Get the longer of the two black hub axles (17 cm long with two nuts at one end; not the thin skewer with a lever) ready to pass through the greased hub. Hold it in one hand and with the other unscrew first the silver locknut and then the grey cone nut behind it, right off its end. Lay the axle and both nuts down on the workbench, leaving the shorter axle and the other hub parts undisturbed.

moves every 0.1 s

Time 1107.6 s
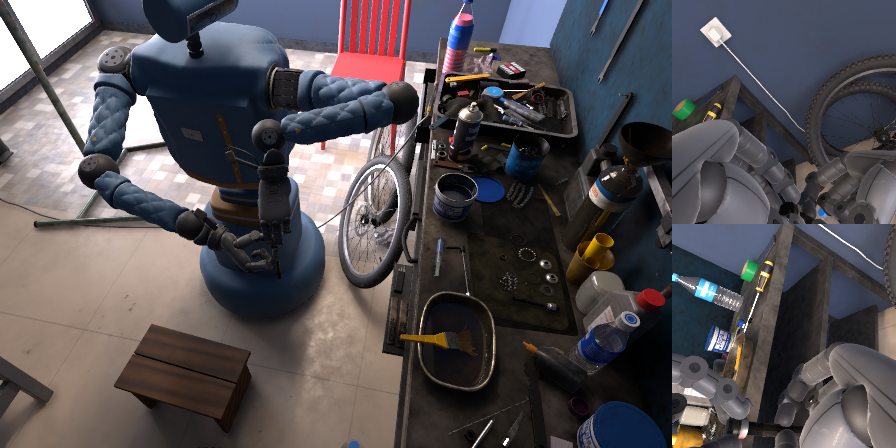C550 R467699396597496524524544413000t517536608i524552609m506545563r486543556e348683445 L465686396499600499475500597009t517466623i525442625m506441623r486457556e532634450

L499499500501446499500
L500499501501446499500t501496499i500504499m500501500r500500501e454480468
L499499501500446499500t501497499i500503499m500499500r500501502e453477475
L500499501500445499500t501498500i500502499r500501503e454475482
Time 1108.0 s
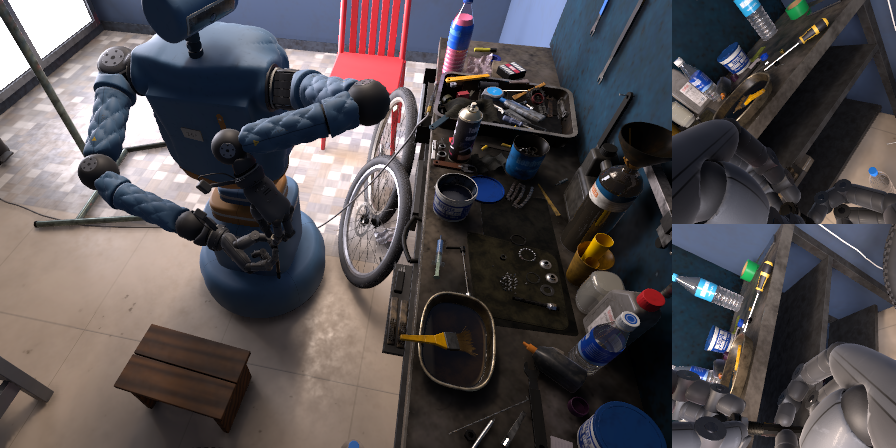C550 R467699396597496525524544413000t517536608i524552609m506545563r486543556e348683445 L465686396499600499412500548009t517466623i525441625m506440624r486457557e514624438

L500499502501445499500t501499500r500501503e458480486
L500498501501452500500m500501500r500501503e467487490
L499498501500473500500t501498499
Lt500497499
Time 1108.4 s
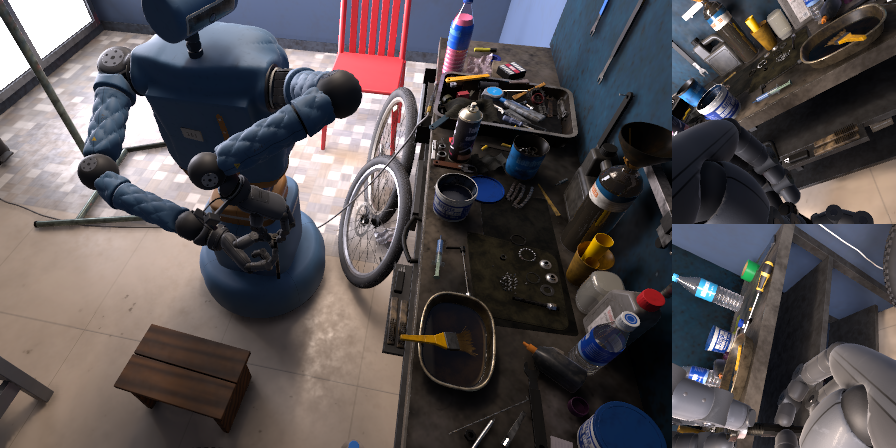C550 R467699396597496525524544413000t517536608i524552609m506545563r486543556e348683445 L465686395500600500401500484010t518467623i525442625m506439624r487459561e501618434

Lm500502499
hold
Lt500499500i500501500
Lm500501500
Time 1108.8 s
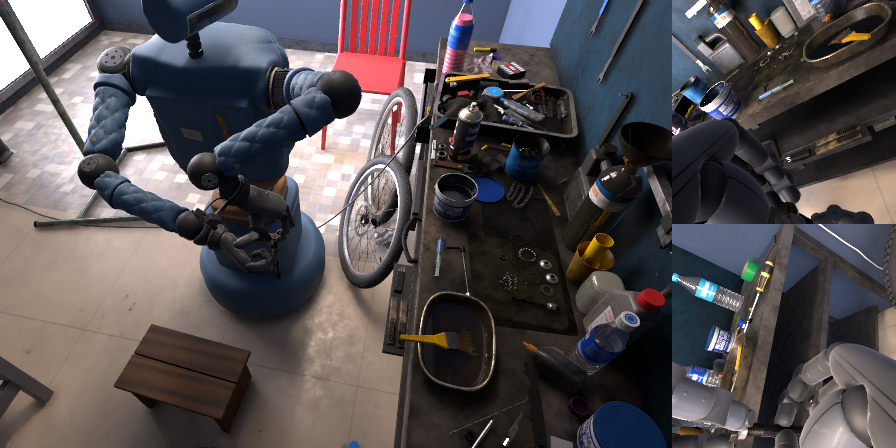C550 R467699396597496525524544413000t517536608i524552609m506545563r486543556e348683445 L465686396500600500401500484010t518467623i525442625m506439624r487459561e501618434

Lt500501500i500499500m500499500
Lt500502500i500499500m500498500
L500499501500506500500t500503500i500498500m500497500
L499499501500527500500t500503500i500497500m500497500
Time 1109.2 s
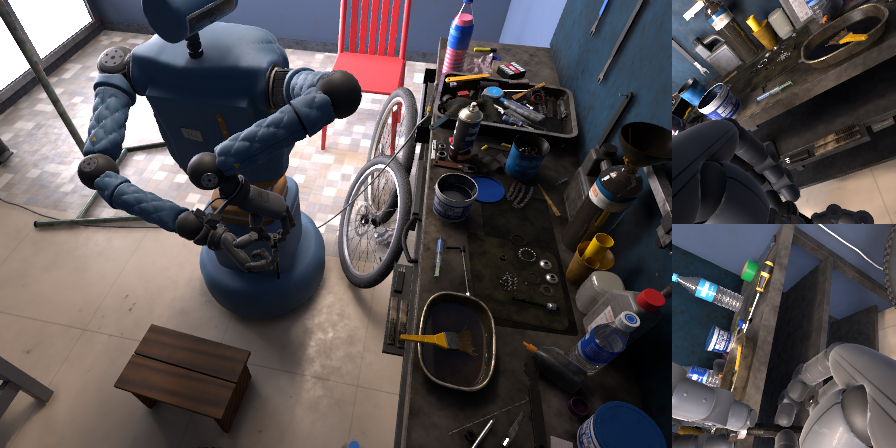C550 R467699396597496525524544413000t517536608i524552609m506545563r486543556e348683445 L465686396500600500401500486013t518468623i525440625m506438624r487459561e502618434

L499498502500546500500t500504500i501493499m500495500r500500501e520496513
L499498503500553500500i501492499m500497500r500501503
L499498502500554500500t499503500i501495500r500501504
L499498502500554500500i500498500r500501504e544522520
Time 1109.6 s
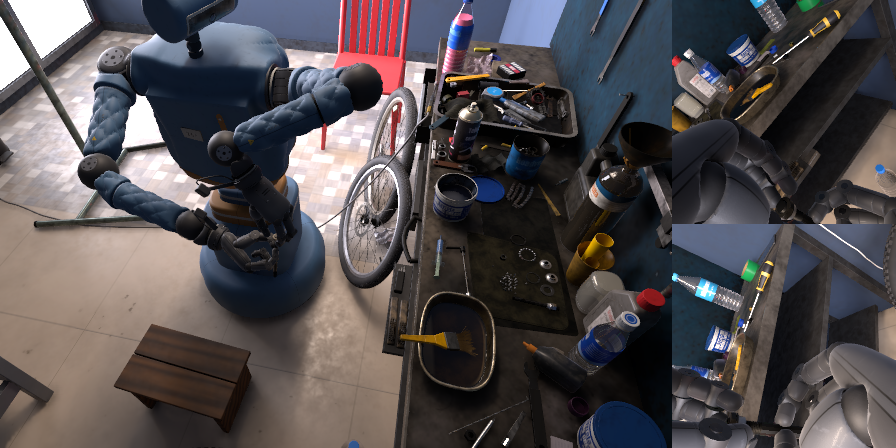C550 R467699396597496525524544413000t517536608i524552609m506545563r486543556e348682445 L465686396500600500420500560023t518472623i525432624m506433624r487460564e515618441

L499498502500554500500i500501500r500500503
L500498502500553500500i500501500
L500498502500551500500
L500499502500547500500
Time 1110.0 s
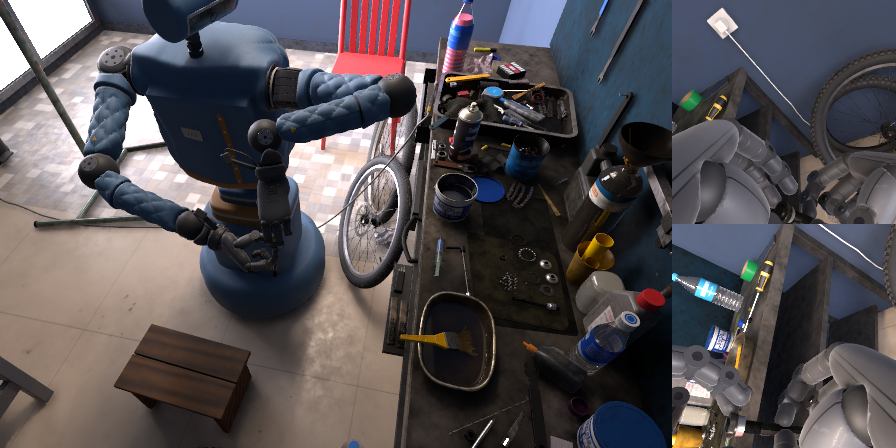C550 R467699396597496525524544413000t518536608i524552609m506545563r486543556e348683445 L465686396500600501488499599024t517473623i525433624m506433624r487460566e534632454

L500499502500544500500
L500498501500542500500
L500498501500539500500e510513512
L500499501499538500500
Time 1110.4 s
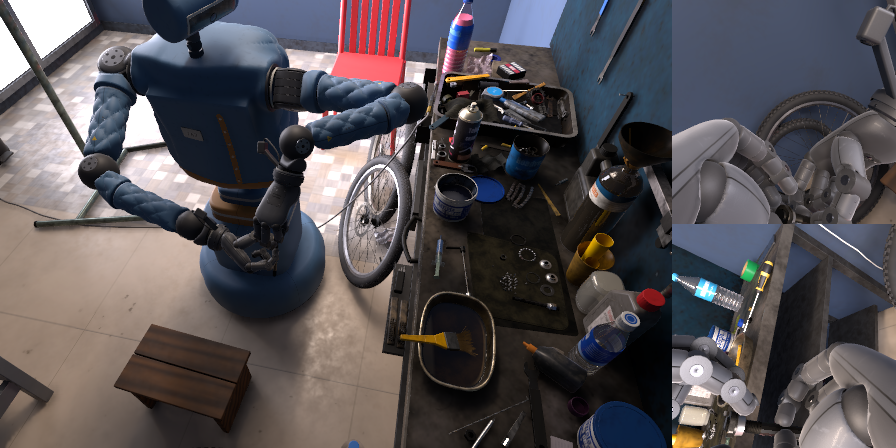C550 R467699396597496525524544413000t518536608i524552609m506545563r486543556e348683445 L465686396500600501544499590024t517473623i525433624m506433624r487460566e542641462

L500498501499538500500
L500498501500537500500
L500499501500537500500e495507486
Rt505515493 L500499502500540500500
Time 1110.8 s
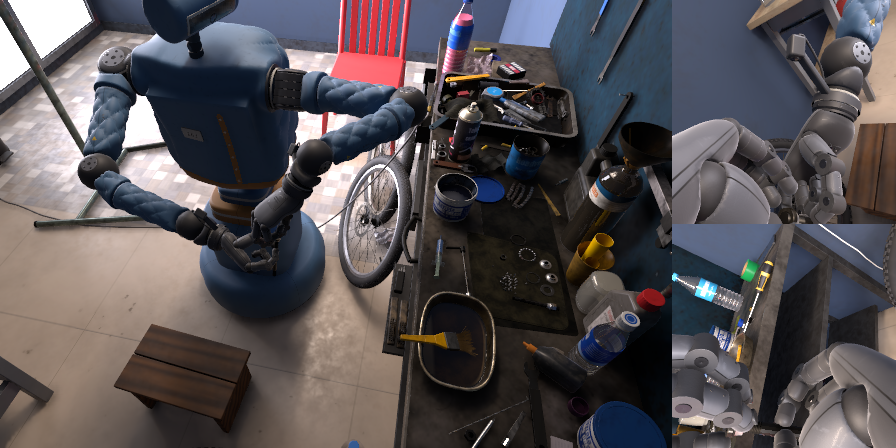C550 R467699396597496525524544413000t518536608i524552609m506545563r486543556e348682445 L465685396500600500585500552024t517473623i525433624m506433624r487460566e541644460

L500499502500543500500
L500498501500545500500
L500499501500549499500
L499499501499553500500e467493462
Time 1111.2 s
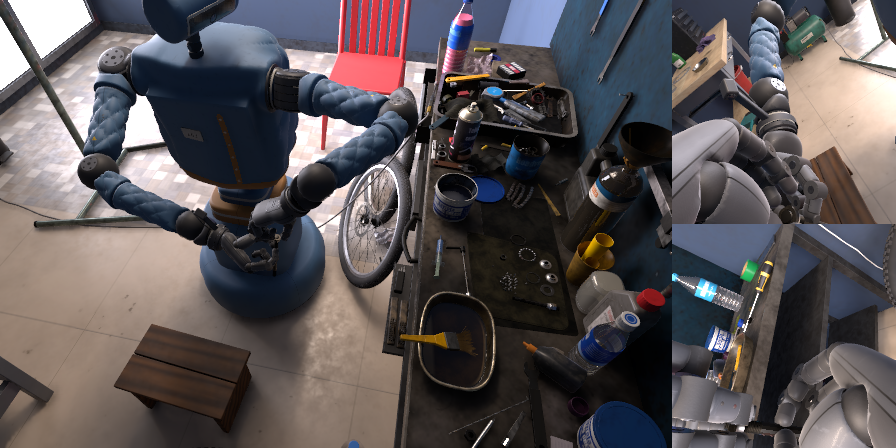C550 R467699396597496524524544413000t518536608i524552609m506545563r486543556e348682445 L466686396500600500598500479024t517473623i525433624m506433624r487460566e533644448

L499499501499555500500
L499498500500554499500
L499498500500554499500e459497468
L499499501499553499500
